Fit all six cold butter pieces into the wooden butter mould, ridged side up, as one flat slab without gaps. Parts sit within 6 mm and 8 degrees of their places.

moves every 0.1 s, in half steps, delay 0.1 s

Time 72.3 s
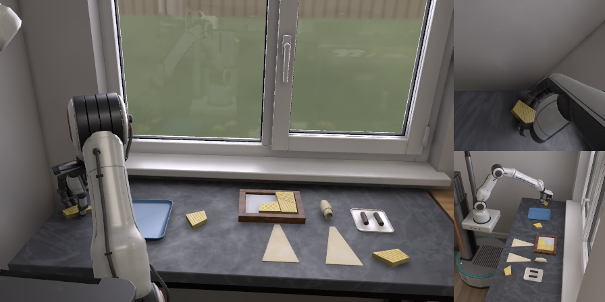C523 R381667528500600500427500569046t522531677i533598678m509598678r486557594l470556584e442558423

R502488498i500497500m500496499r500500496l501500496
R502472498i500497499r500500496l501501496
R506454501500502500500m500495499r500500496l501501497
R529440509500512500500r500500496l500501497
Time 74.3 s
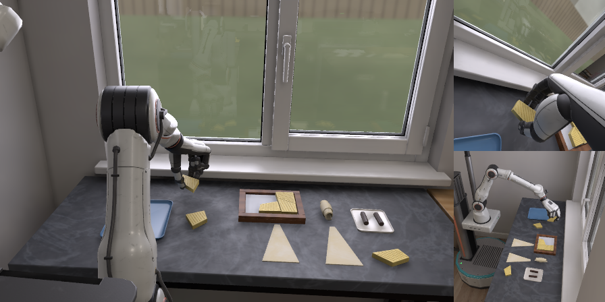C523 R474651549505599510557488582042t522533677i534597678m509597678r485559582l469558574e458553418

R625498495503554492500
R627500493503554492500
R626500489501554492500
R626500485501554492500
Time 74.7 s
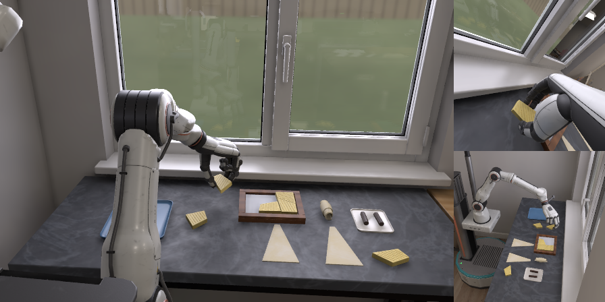C523 R501651549512599509584485552042t522533677i534597678m509597678r485559582l469558574e462557425

R624502482501552492500t501506499r500501499
R611506479501548494500
R595512479499542494500
R564522486499528494500
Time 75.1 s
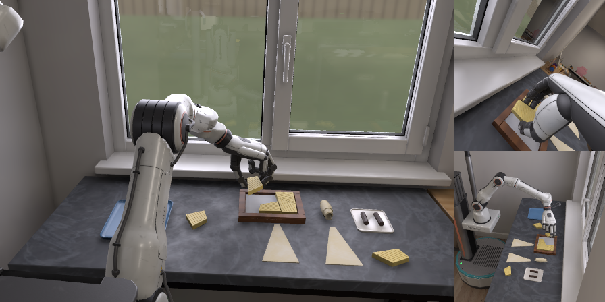C523 R528651545518598504597482516042t522533677i534597678m509597678r486560582l469558574e469565434

R537528492498516496500
R515520493
hold
hold
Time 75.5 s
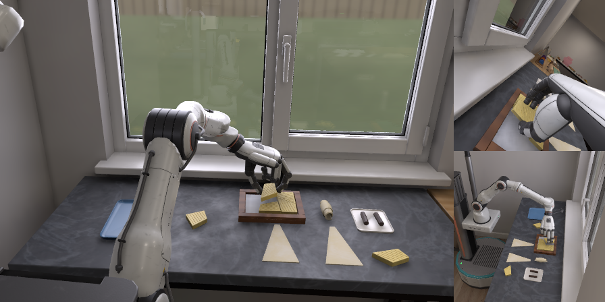C523 R538656543520598501598480502042t522534677i534597678m509597678r486560581l469558574e472570440

hold
R498502500
R498506500500498500500
R498514500
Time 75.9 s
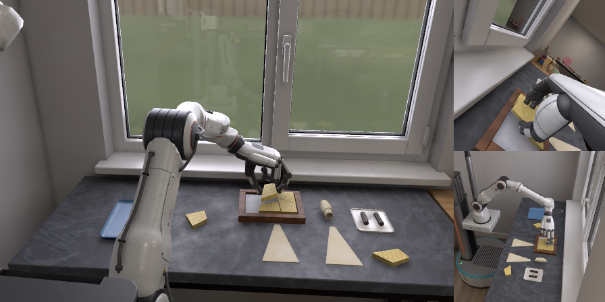C523 R538656543521598501598479502042t522534677i534597678m509597678r486560581l469558574e472570440

R500520498
R500520498
R500514498
hold
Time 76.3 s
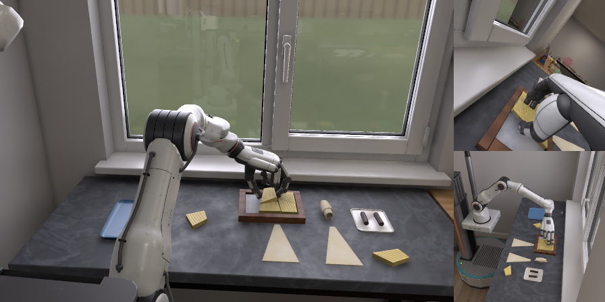C523 R538660543521598501598479503042t522534677i534597678m509597678r486560581l469558574e472571441

R498500498
hold
hold
R502498498
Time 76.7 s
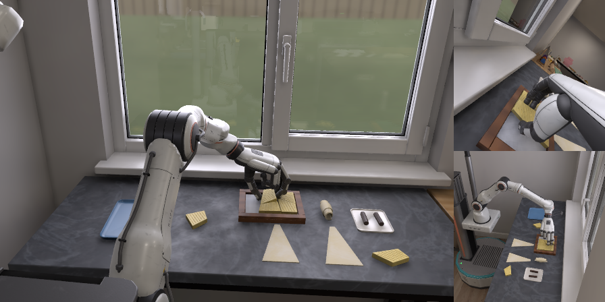C523 R538661543521598501598479503042t522534676i534597678m509597678r486560581l469558574e472572441

R502496498
hold
R500500500
hold
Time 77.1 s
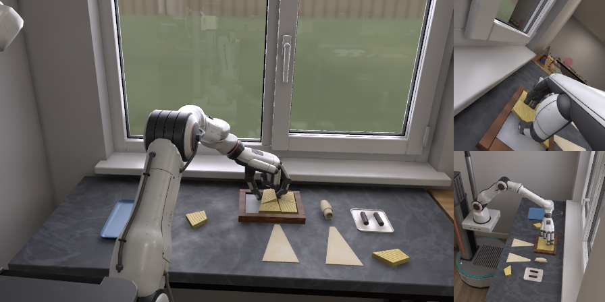C523 R538661543521598501598479503042t522534676i534597678m509597678r486560581l469558574e473572441

hold
R500498498
R500496498
hold
R500500498
hold
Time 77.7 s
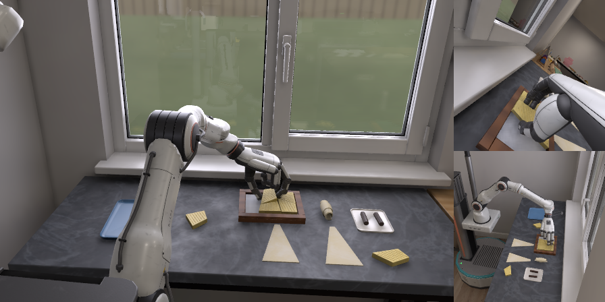C523 R538661543521598501598479503042t522534676i534597678m509597678r486560581l469558574e473572441

hold
R498498496
hold
R500498496
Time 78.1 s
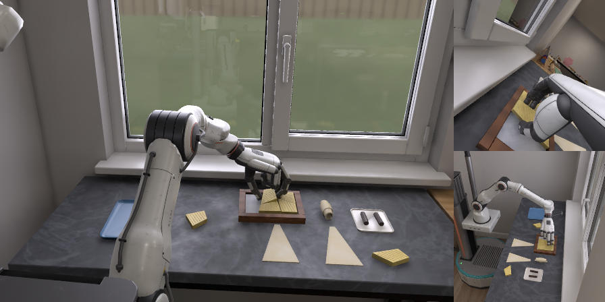C523 R538661543521598501598479503042t522534676i534597678m509597678r486560581l469558574e473572441

R503496494
hold
R500498498
hold
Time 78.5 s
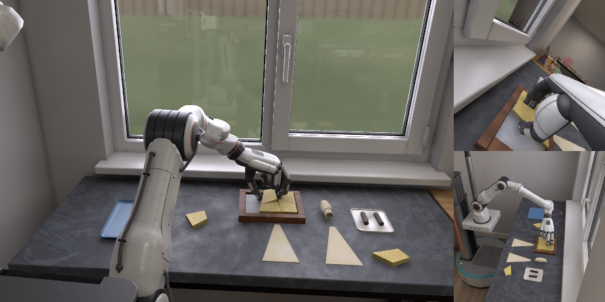C523 R538661542521598501598479503042t522534676i534597678m509597678r486560581l469558574e473571440

R498498500
hold
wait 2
Rt500503499i500499500m500498499
Rt499500500i500499500m500499500
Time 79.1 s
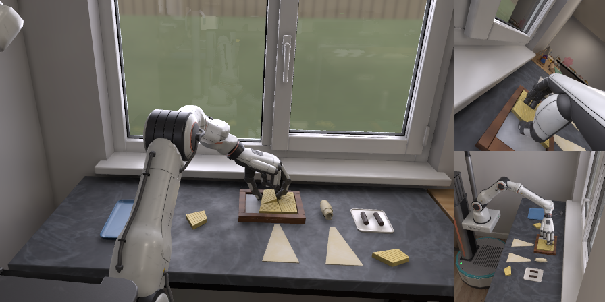C523 R538661542521598501598479503042t522534676i534597678m509597678r486560581l469558574e472571441

Rt500499500i500501500m500501500
Rt500498500i500502500m500502500
Rt500498500i500503500m500503500
Rt500497500i500503500m500503500
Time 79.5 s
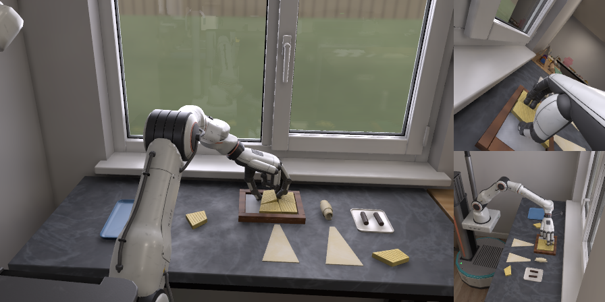C523 R538661542521598501598479503046t522532676i534599678m509599678r486560581l469558574e472571441

Rt500492500i500509500m500510500r500499502l500499502
Rt500491500i500510500m500511500r500500505l501496504
Rr500498505l501498508
Ri500504500r500499503
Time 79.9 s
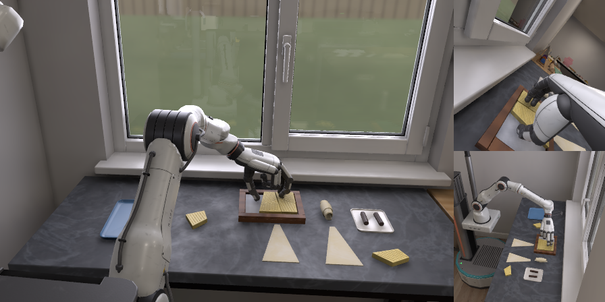C523 R538661542521598501598479503064t522524676i534609678m509609678r486559585l469556577e472571441

Rr500500503l500500505
Rr500500503
Rt499498500l500500502
R500496498r500500503l501500502
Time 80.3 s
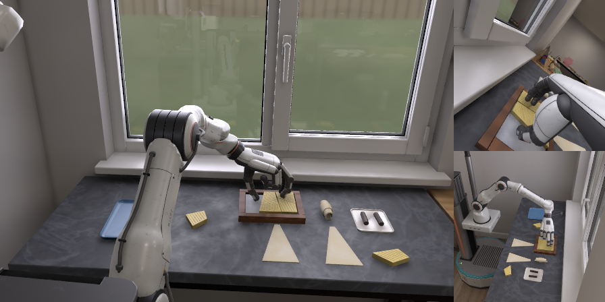C523 R538661542521598501598479503067t522522676i534611678m509611678r486558589l469555583e472571441

R500490498r500500503
R500476498
R492464495500492500500t500501500r500499502
R479456488500480502500
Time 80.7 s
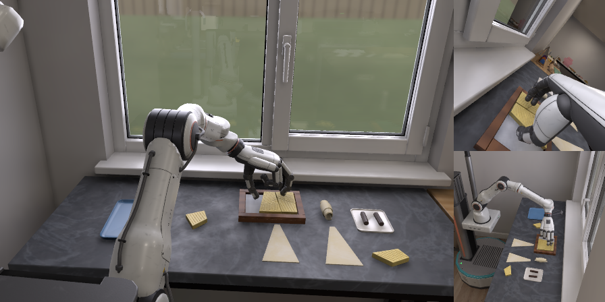C523 R538658542521598501598479504069t521521676i534611678m509611678r486558592l470555585e472571440

R462464480500466504500
R448478473499452506500
R443492468499444506500r500500501
R441498468497440506500
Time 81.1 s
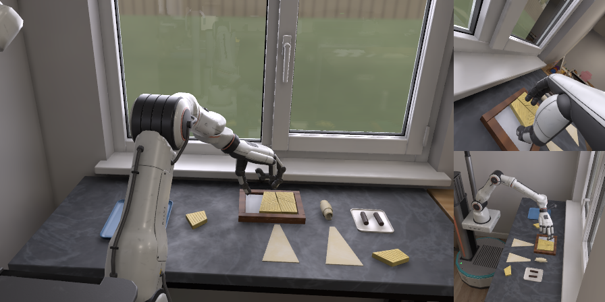C523 R529652538517598506593482533068t521522676i534611678m509611678r486557593l470555585e470560427

R439498468497440508500
R439498468497442508500
R445496470497446508500
R454498475495454506500
